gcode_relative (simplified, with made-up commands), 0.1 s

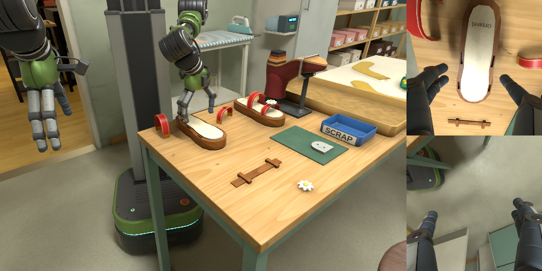R 662 -164 212, 0 0 -100, 100 0 0, 126, tips 0 -75 146, 12 74 147, -12 74 147. L 405 170 83, 2 -1 -100, -43 90 -2, 90, tips 0 54 146, 12 -53 147, -12 -53 147. Base. Camera 1189 25 455, -85 17 -50, 21 98 -1

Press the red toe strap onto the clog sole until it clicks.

T2 G91 G1 X-6.0 Y7.2 Z4.1 A-0.5 B-0.7 C1.0 S105.7
